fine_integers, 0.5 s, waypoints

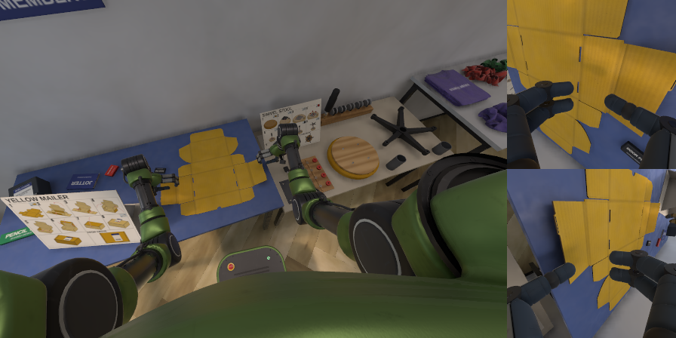R 574 -159 87, -5 69 -72, -6 72 69, 40, tips 0 -28 130, 12 29 130, -12 29 130. L 534 301 81, 5 -51 -86, -7 86 -51, 36, tips 0 24 128, 12 -29 131, -12 -29 131. Base. Camera 99 -13 903, 48 -10 -87, -20 -98 0
57378,-15923,8709,1256,-28864,-11645,3973,0,-2803,12961,1151,2880,13022,-1152,2880,13022,53412,30063,8072,-1270,30042,-8206,3608,0,2422,12810,1152,-2896,13074,-1151,-2896,13074,0,0,0

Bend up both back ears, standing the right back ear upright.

65448,-13107,7190,2813,-30630,-12599,4178,0,-2913,12966,1151,2908,13031,-1151,2908,13032,61689,29169,7389,134,26947,-10709,4184,0,2943,12966,1152,-2869,13084,-1152,-2869,13084,4,-10,0
